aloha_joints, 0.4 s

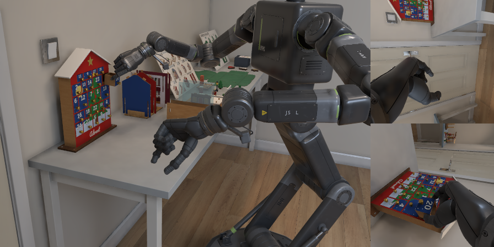R joints 26 51 -20 106 46 -50 -51, 561 -339 242, 68 -38 -63, 48 88 -1, 24, tips 15 19 124, 14 72 125, 6 45 63, -10 42 56, -22 42 51. L joints 28 72 -38 102 80 -30 -68, 518 375 200, 66 23 -71, -34 94 0, 28, tips 15 -17 124, 15 -76 125, 6 -44 74, -10 -40 66, -22 -39 59. Torso joints 375. Base. Camera 672 1113 587, -25 -90 -35, -96 26 3
[0.489, 1.250, -0.665, 1.780, 1.391, -0.516, -1.179, 0.29, 0.015, -0.017, 0.124, 0.015, -0.076, 0.125, 0.006, -0.044, 0.074, -0.010, -0.040, 0.066, -0.022, -0.039, 0.059, 0.447, 0.896, -0.353, 1.846, 0.799, -0.868, -0.884, 0.25, 0.015, 0.019, 0.124, 0.014, 0.072, 0.125, 0.006, 0.045, 0.063, -0.010, 0.042, 0.056, -0.022, 0.042, 0.051, 0.375, 0.000, 0.000, 0.000]

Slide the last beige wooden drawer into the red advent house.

[0.490, 1.248, -0.665, 1.778, 1.391, -0.518, -1.179, 0.29, 0.015, -0.016, 0.124, 0.015, -0.076, 0.125, 0.006, -0.044, 0.074, -0.010, -0.040, 0.066, -0.021, -0.039, 0.059, 0.569, 0.838, -0.386, 1.731, 0.807, -0.978, -0.844, 0.10, 0.017, 0.045, 0.118, 0.018, 0.047, 0.118, 0.006, 0.045, 0.063, -0.010, 0.042, 0.057, -0.022, 0.042, 0.051, 0.375, 0.000, 0.000, 0.000]
